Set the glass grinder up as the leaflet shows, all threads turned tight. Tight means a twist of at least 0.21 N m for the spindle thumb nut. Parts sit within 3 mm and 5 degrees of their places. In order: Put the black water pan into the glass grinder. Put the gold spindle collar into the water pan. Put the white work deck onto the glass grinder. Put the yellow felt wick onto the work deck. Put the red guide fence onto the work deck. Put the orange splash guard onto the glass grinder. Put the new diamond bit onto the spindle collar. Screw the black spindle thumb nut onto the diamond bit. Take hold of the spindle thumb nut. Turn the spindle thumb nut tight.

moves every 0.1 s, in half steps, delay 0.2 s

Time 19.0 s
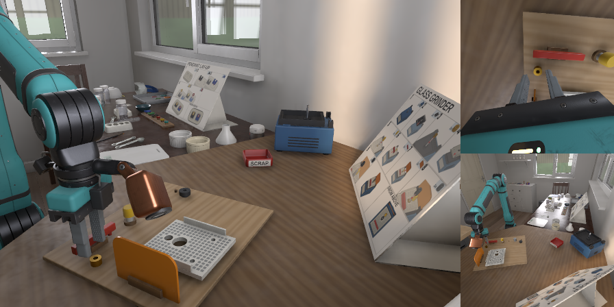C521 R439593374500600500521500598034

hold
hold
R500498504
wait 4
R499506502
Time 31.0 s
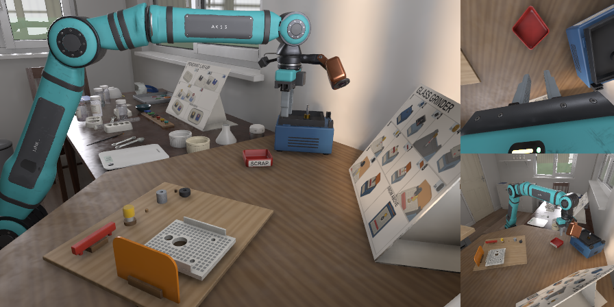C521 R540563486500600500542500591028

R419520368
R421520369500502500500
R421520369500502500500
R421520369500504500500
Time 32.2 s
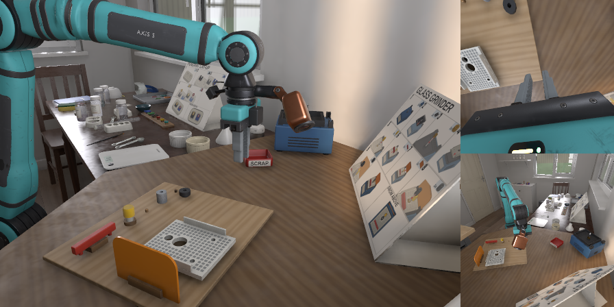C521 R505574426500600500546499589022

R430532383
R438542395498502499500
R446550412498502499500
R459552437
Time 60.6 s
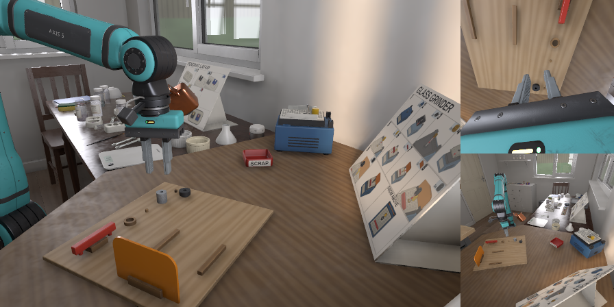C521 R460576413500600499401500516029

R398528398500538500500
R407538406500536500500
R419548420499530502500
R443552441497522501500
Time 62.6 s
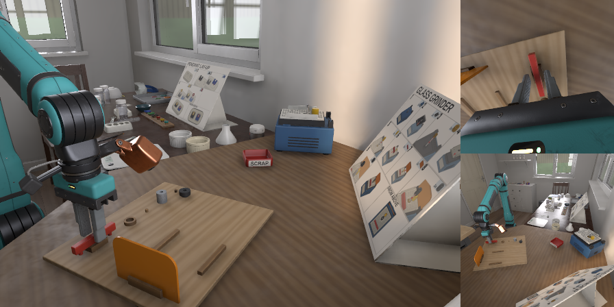C521 R434597386500600500412500548029

R499500502500500500471
hold
hold
hold
hold
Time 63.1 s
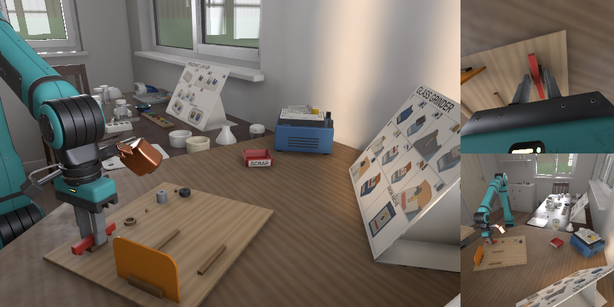C521 R434598386500600500412500548029

hold
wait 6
R500498504
hold
hold
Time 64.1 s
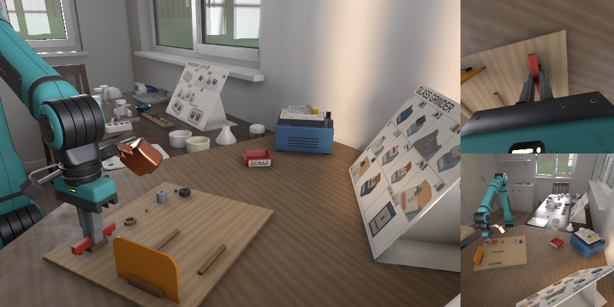C521 R434598386500600500412500548011

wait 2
R497484501
R500468504
R509444515
R523428532500498500500
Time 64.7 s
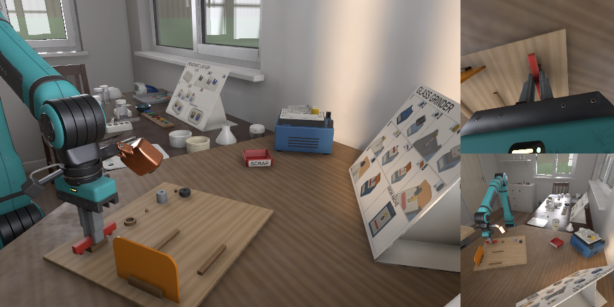C521 R435598387500600500412500548011

R546426561500496500500
R566432585500494500500
R583448607500494500500
R591460617500494500500
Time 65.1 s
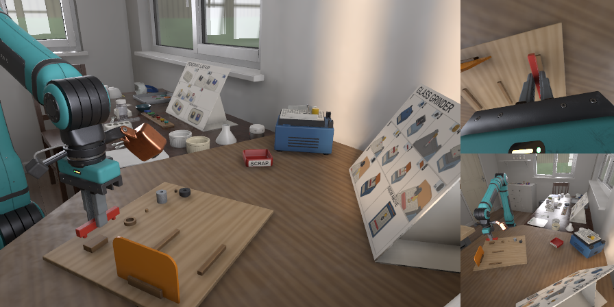C521 R437589390500600500412500548011

R596470621501494498500
R597474624501492498500
R597476624
R597476624503492499500
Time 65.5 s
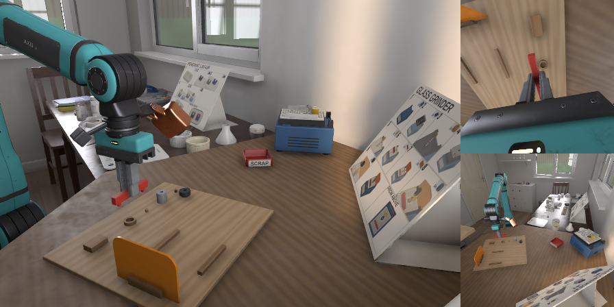C521 R451582406499600499411500545011

R597476624503492499500
R597476624503492499500
R597476624501492498500
R597476624
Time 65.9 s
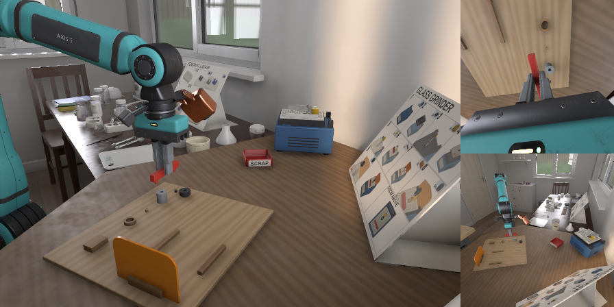C521 R466578425500600499409500542011

R597476624501494498500
R597476624503494499500
R597476624503492499500
R597478624502492501500
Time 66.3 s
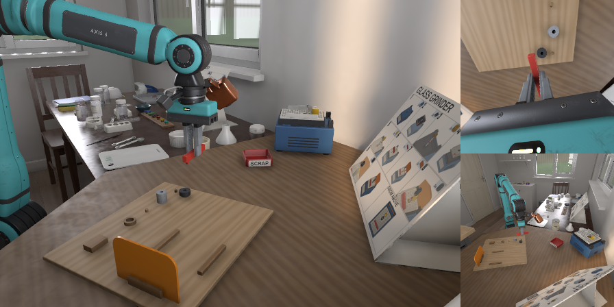C521 R480575443500600499408500539011

R597478624500492500500
R599478625501492498500
R600476623501492498500
R598476622
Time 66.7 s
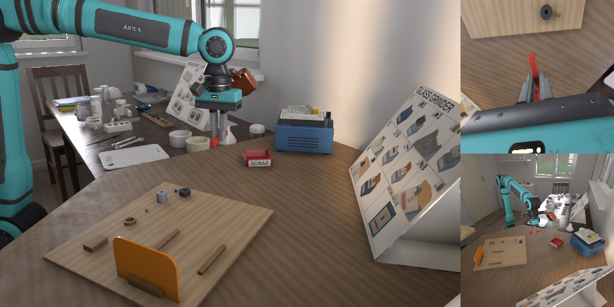C521 R495571462500600499406500535011

R598476622503494499500
R596478621502494501500
R596476621502492501500
R596476621500492500500
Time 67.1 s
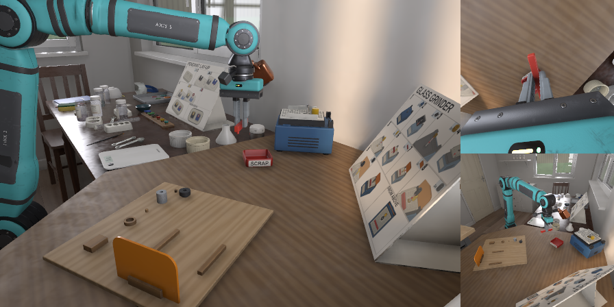C521 R510568480500600499405500532011

R596476621501492498500
R596476621501494498500
R596476621501494498500
R594478621501494498500
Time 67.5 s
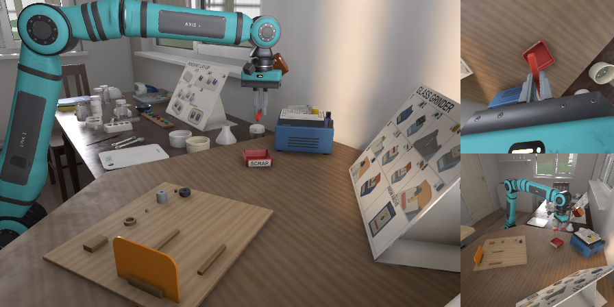C521 R525565499500600499404500528011

R594484616501492498500
R589490612
R582504603502494501500
R574518592502494501500
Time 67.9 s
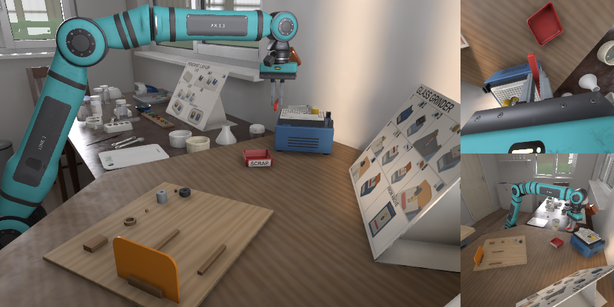C521 R540562517500600499403500525011

R553530568
R533534545
R515526522
hold
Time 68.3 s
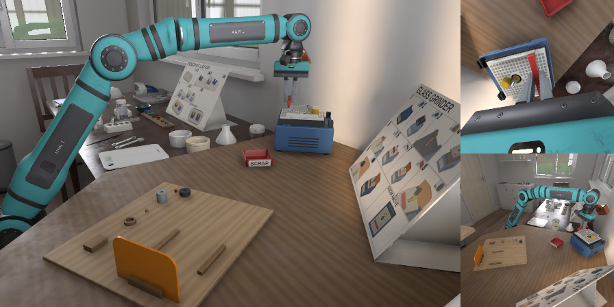C521 R552564532500600500402500521011

hold
hold
hold
hold
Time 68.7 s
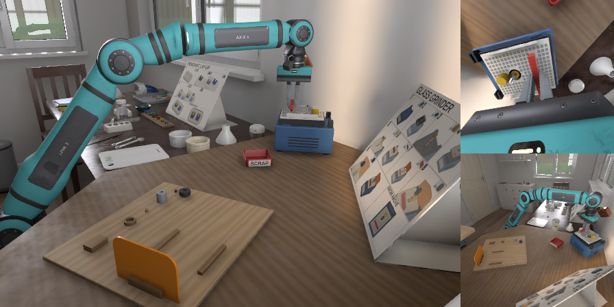C521 R554567535500600500402500521011

hold
hold
R498496495
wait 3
R496496498
hold
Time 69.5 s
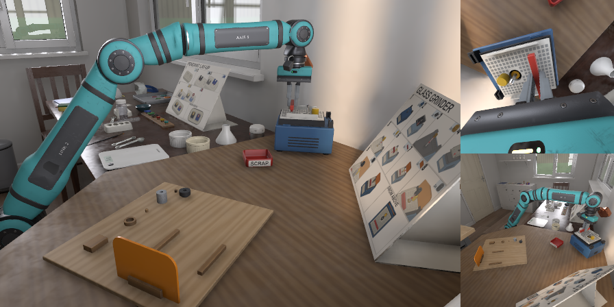C521 R554567535500600500402500521011

hold
R497506497
R496514494
R496518494
R495516496
R496512498
R498512499
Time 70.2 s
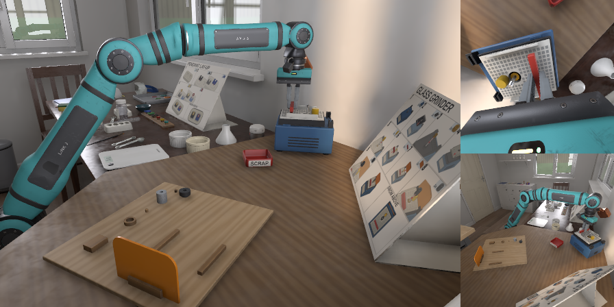C521 R554569534500600500402500521011

R498512499
R499510497
hold
hold
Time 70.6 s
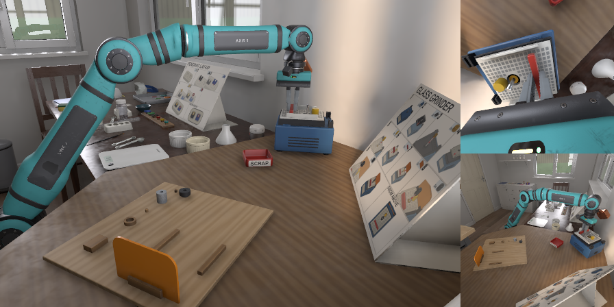C521 R554572534500600500402500521011

R496498498
hold
hold
R498498499
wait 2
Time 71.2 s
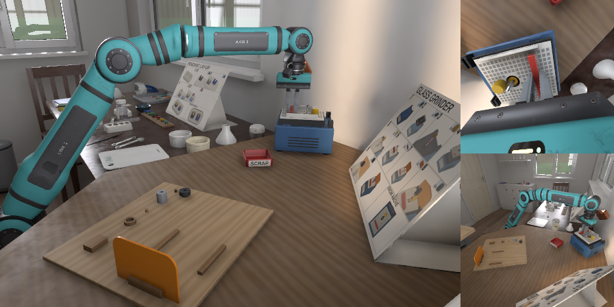C521 R554573534500600500402500521011

R498498499500500500512
hold
hold
hold
hold
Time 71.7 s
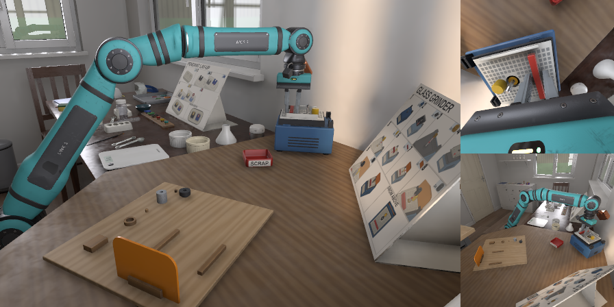C521 R554573534500600500402500521023

hold
R498482499
R496466494
R490442478498506499500
R480426455496512500500
R469432419493522501500
R456446388490530502500
